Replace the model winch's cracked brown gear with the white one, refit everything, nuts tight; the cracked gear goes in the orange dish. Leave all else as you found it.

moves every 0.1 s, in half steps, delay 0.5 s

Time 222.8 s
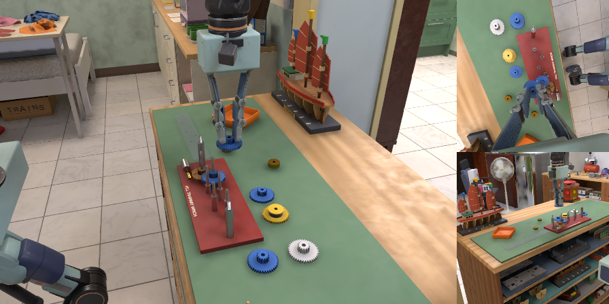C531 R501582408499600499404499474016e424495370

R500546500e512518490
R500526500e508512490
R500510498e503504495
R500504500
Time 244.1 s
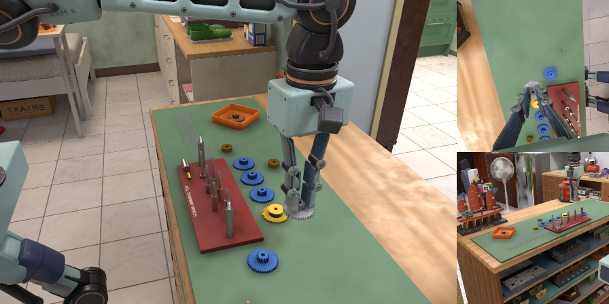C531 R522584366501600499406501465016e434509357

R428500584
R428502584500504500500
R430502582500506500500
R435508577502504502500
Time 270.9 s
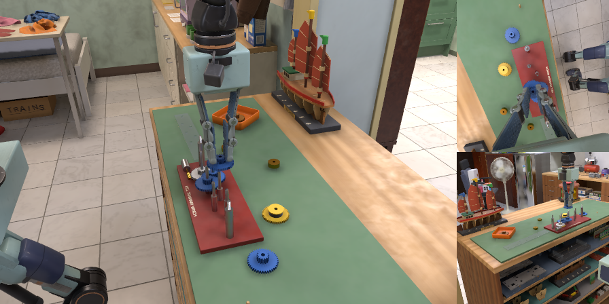C531 R492585393500600500404500473016e413489364

R500504500
R502510500
R502512500
R500512500e504506491
R498512500
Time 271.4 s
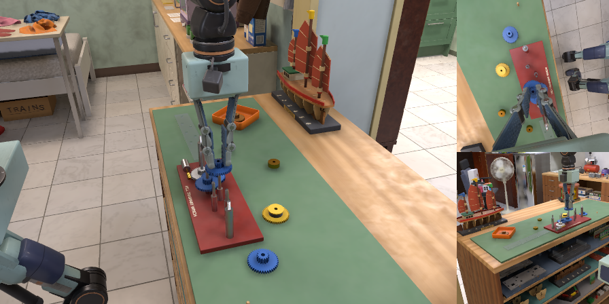C531 R492586393500600500404500473016e414489364

R500512500
R500512500
R500510500
R500512500
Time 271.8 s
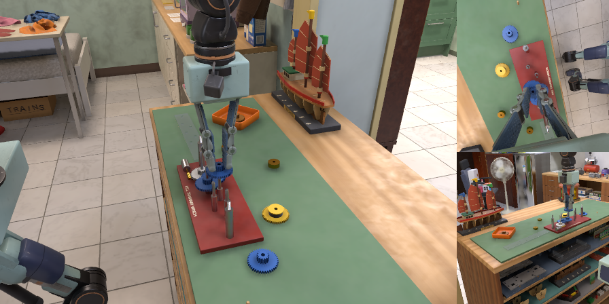C531 R492589393500600500404500473016e415490363

R500512500
R500512500
R500510500
R500510500
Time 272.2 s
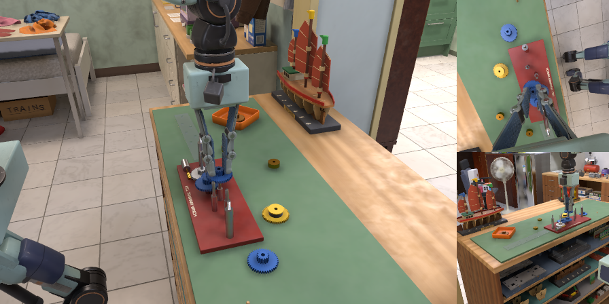C531 R492591393500600500404500473016e416491362

R500512500
R500512500
R500512500
R500510500
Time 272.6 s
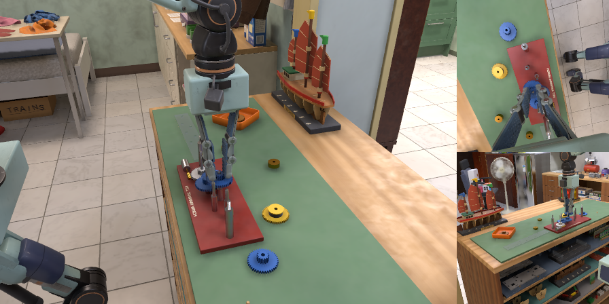C531 R492594393500600500404500473016e416492362

R500510500
R500506500
hold
hold
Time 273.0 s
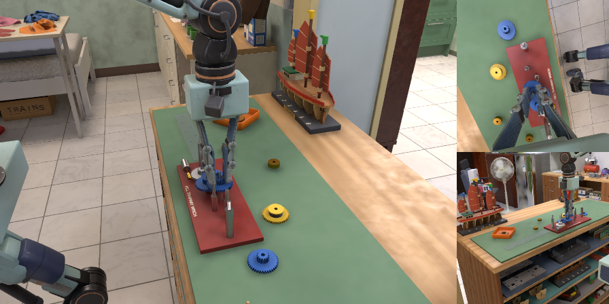C531 R492596393500600500404500473016e417493362

R500500500500500500518
hold
hold
hold
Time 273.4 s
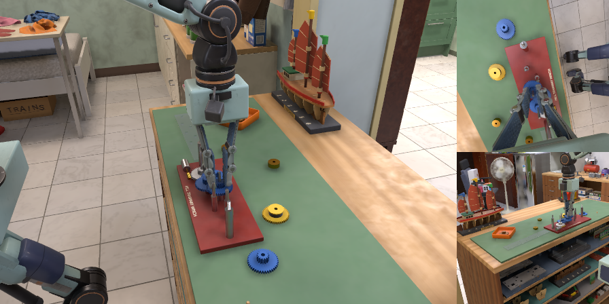C531 R492598393500600500404500473016e418493362

hold
hold
R500492500
R500474500
R501456496
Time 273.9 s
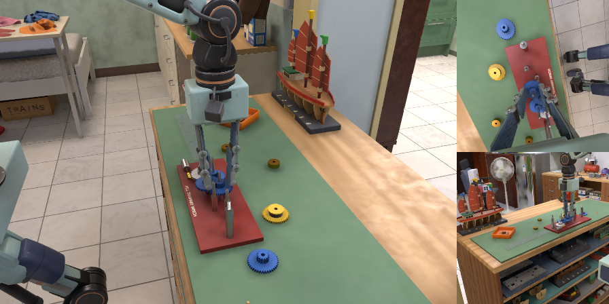C531 R492598393500600500404500473035e418493362

R506442487
R516446465
R531462435
R539484416
R542496409e519532462
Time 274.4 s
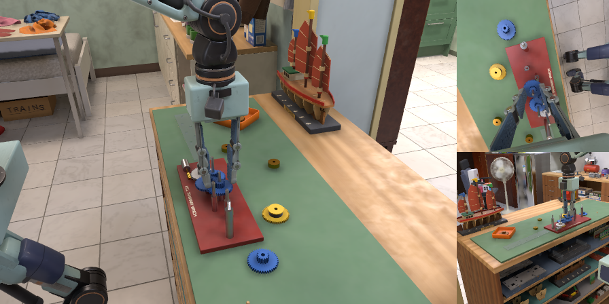C531 R492594392500600500404500473035e416491362

R543500411
R543500411
R536508420
R529520436
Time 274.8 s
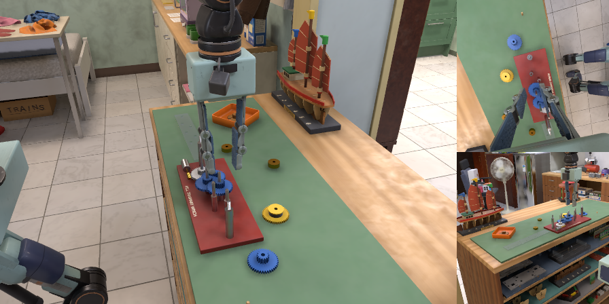C531 R497584383500600500404500473035e416493359

R520540456
R512560475
R504560491
R502546498
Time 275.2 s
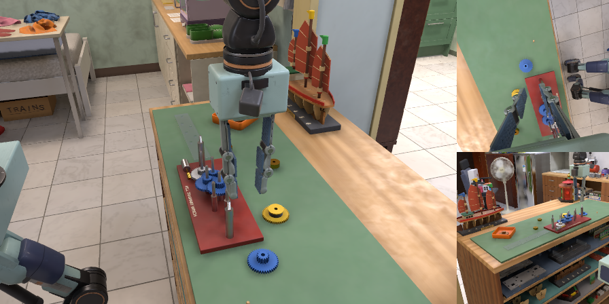C531 R506584363500600500404500473035e421500352

R500524500
R500508500
hold
R500500500
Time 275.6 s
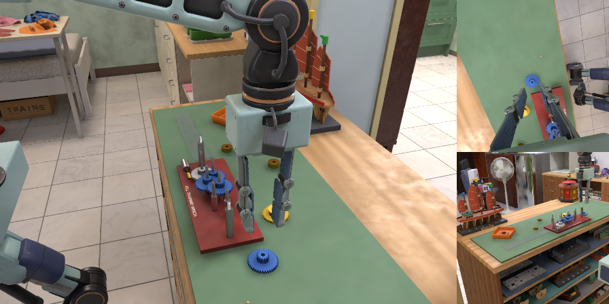C531 R510594355500600500404500473035e425506349

hold
R500506500
R500516500
R500528500
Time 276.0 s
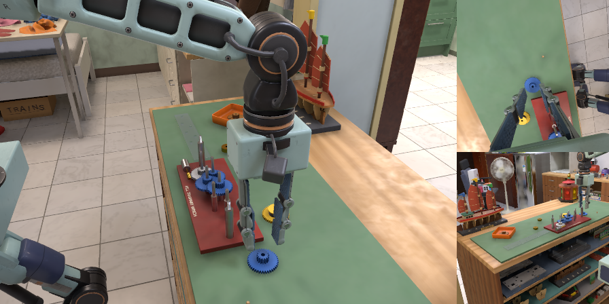C531 R510598355500600500404500473035e425507348

R500534500
R500532500e506514489
R500522500
R500512500
R500504500
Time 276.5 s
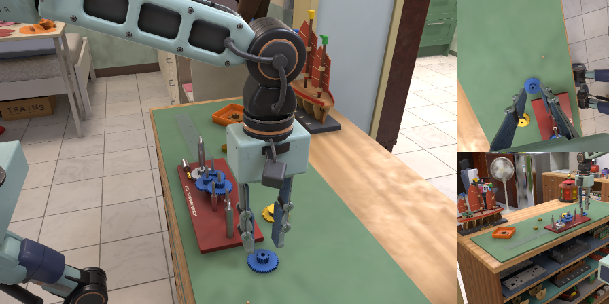C531 R510602355500600500404500473035e426507348

hold
R500500500500500500474
hold
R500500500
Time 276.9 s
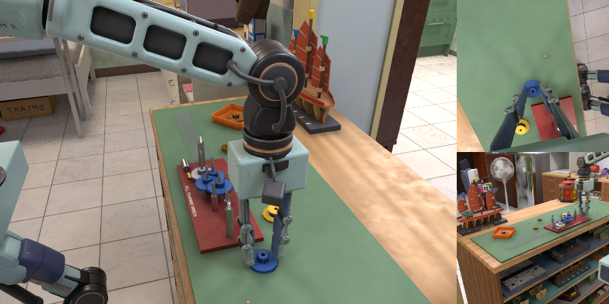C531 R510607355500600500404500473035e427510346

hold
hold
hold
hold
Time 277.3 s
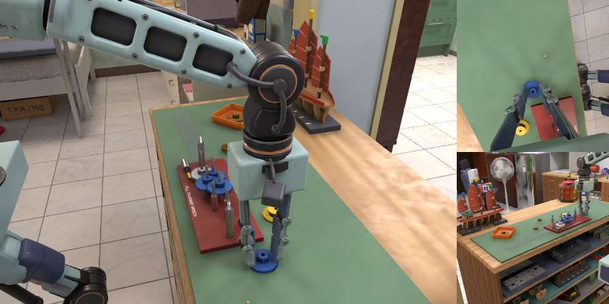C531 R510607355500600500404500473022e427510346

hold
R500480500
R500456500
R498426502
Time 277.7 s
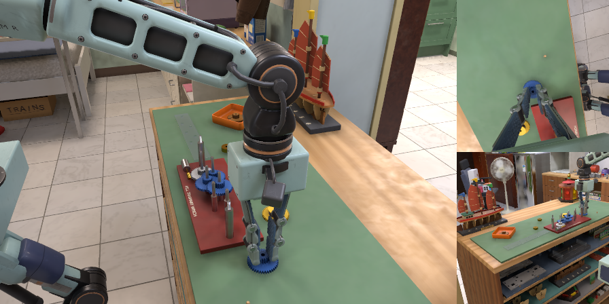C531 R510607355500600500404500473016e427510346

R497406505
R490404514
R482422526
R470454548
R455484567e465464521
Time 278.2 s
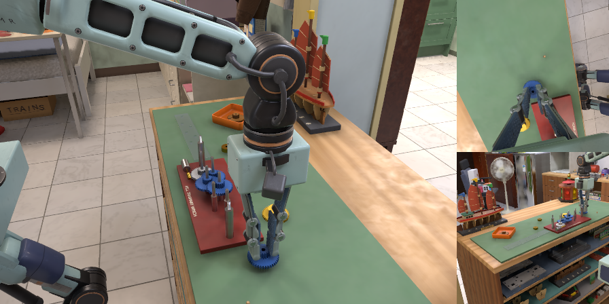C531 R510601355500600500404500473016e425506348

R445500579e461462521
R443502586
R446508583
R452516572
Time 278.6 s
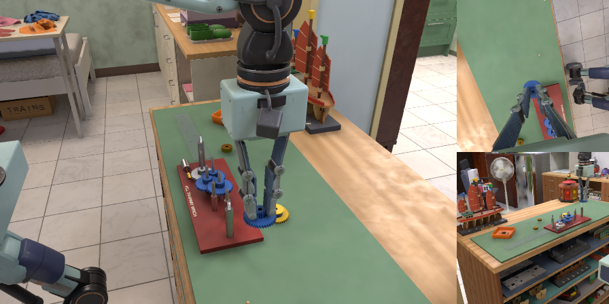C531 R507582359501600500404500473016e419498353

R468522547
R486522521
R497514505
R500506500
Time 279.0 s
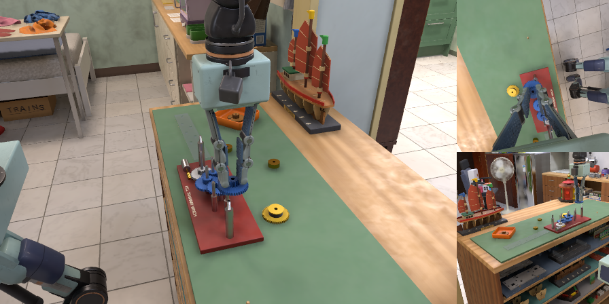C531 R496582376501600499404500473016e411490359

hold
hold
hold
R500504500
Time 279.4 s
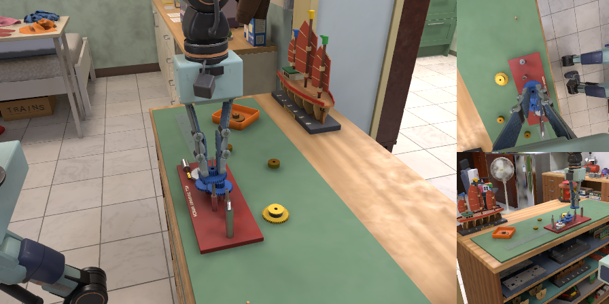C531 R490586385500600500404500473016e410489361

R502508500
R502510500
R500510500
R498512500
R500512500
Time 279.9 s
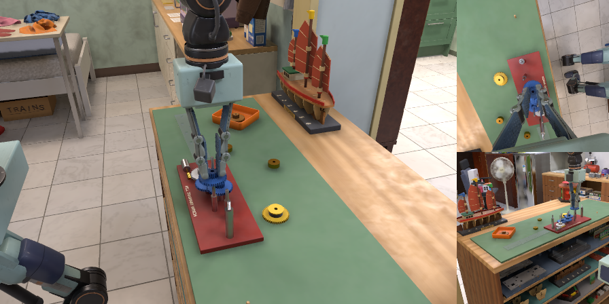C531 R490587385500600500404500473016e410489361

R500512500
R500510500
R500510500
R500510500
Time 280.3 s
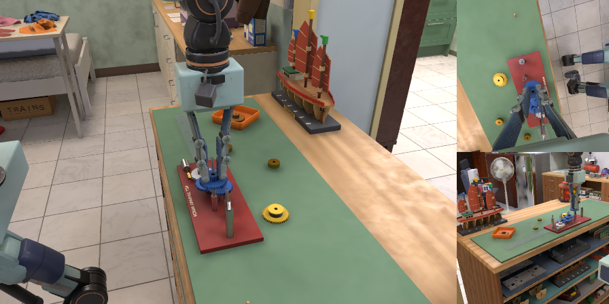C531 R490589385500600500404500473016e411489361

R500512500
R500512500
R500512500
R500510500
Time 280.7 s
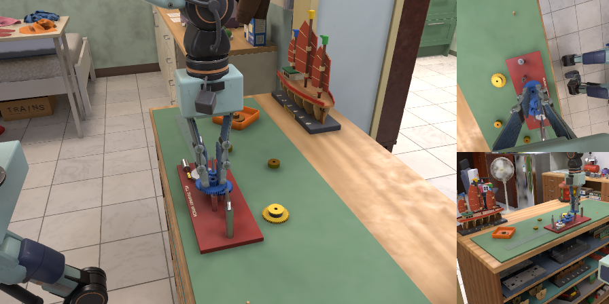C531 R490591385500600500404500473016e412490360

R500510500
R500510500
hold
hold
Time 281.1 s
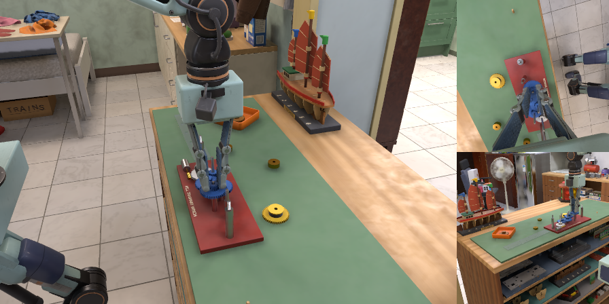C531 R490594385500600500404500473016e413491360

hold
R500502500500500500518
hold
hold
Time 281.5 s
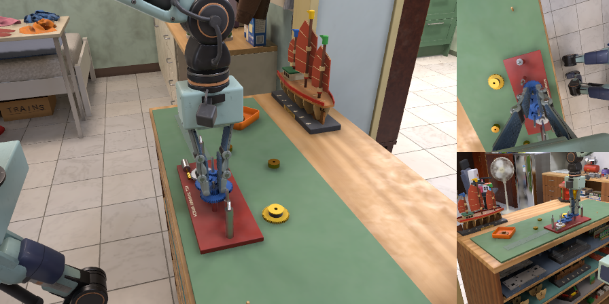C531 R490596385500600500404500473016e413491360

hold
hold
hold
R500490500
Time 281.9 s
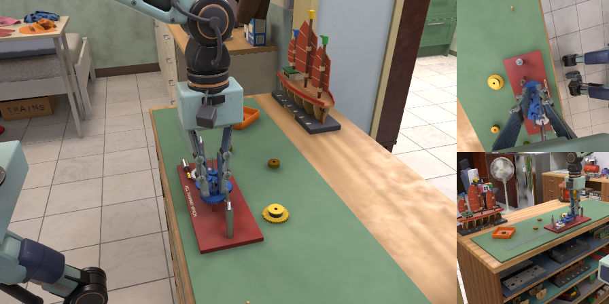C531 R490596385500600500404500473028e413491360

R500474500
R508456501
R524446500
R550454497500500500505e528520495
R578474494
R594500493500500500508
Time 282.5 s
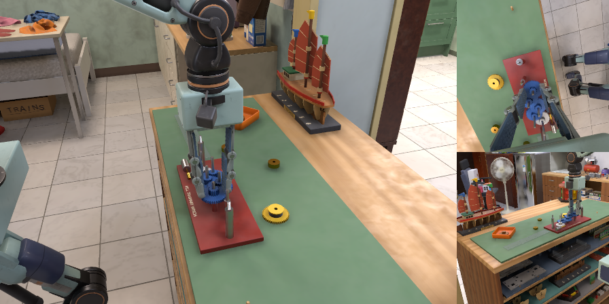C531 R490595385500600500404500473035e412490360

R597522495
R579542496
R552560497
R528560499
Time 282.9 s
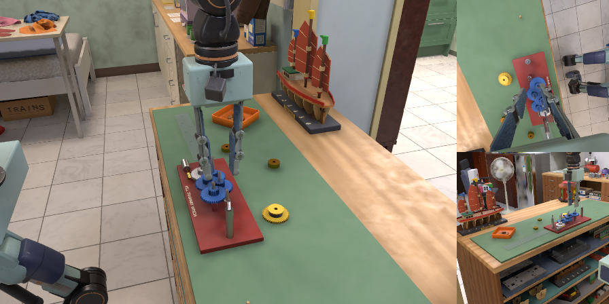C531 R497585384500600500404500473037e418494360

R512544498
R502524500
R500510500
hold
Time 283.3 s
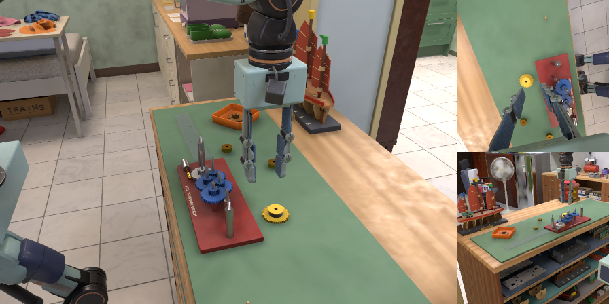C531 R516590383499600500404499473043e433507361

hold
hold
R500510500
R500524500
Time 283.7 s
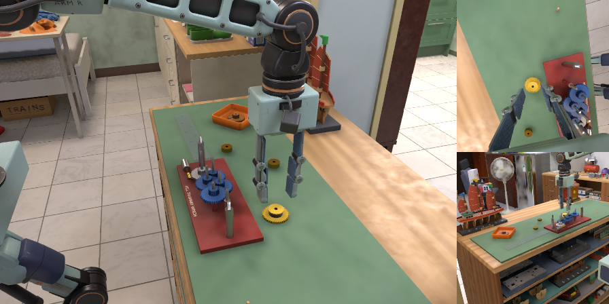C531 R518598383500600500404500473043e435509361

R500532500
R500534500
R500526500
R500518500
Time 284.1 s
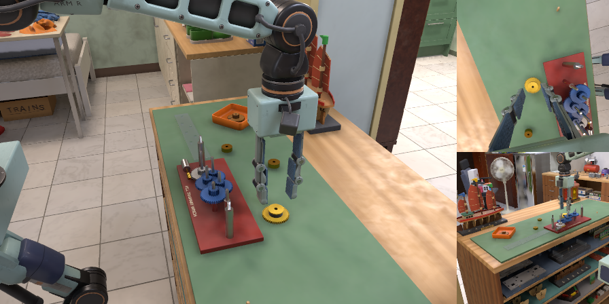C531 R518599383500600500404500473043e435509361

hold
hold
R500500500500500500477
hold
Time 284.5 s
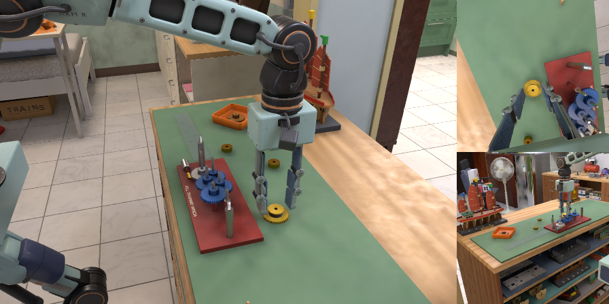C531 R518606383500600500404500473043e437511360

hold
hold
hold
hold
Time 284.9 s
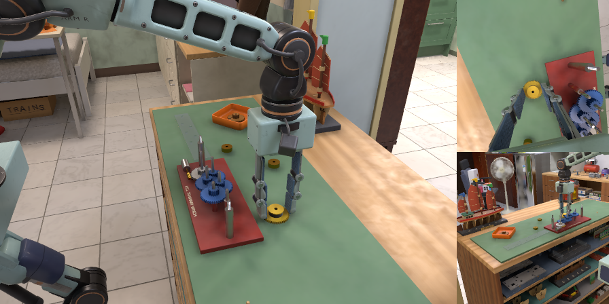C531 R518607383500600500404500473043e437512360

hold
hold
R500484500
R500464500
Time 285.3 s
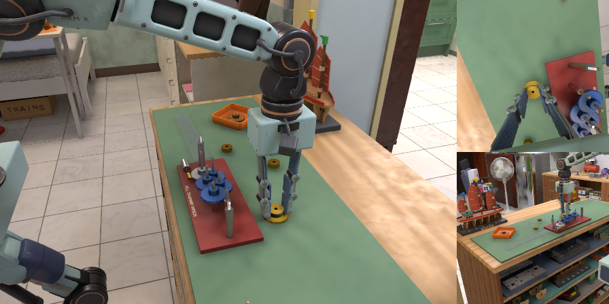C531 R518607383500600500404500473028e437512360

R498436500e488482500
R494416499
R481410495
R464416492
R439442489
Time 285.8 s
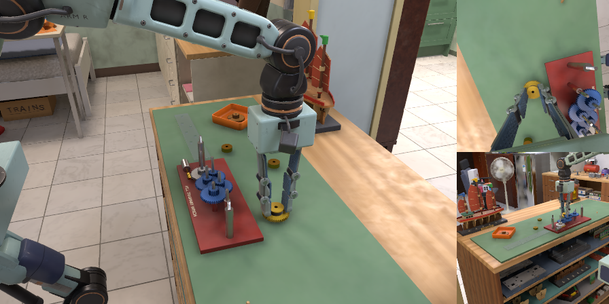C531 R518603383500600500404500473028e436510360

R421474488
R420500486
R433516490
R458524493
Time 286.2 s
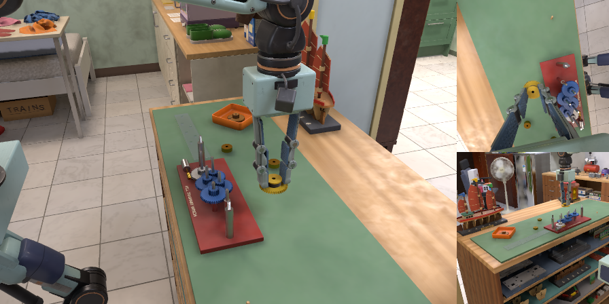C531 R514585382501600499404501473028e429502361

R483520497e494502489
R496514499e502508489
Re504504497
hold
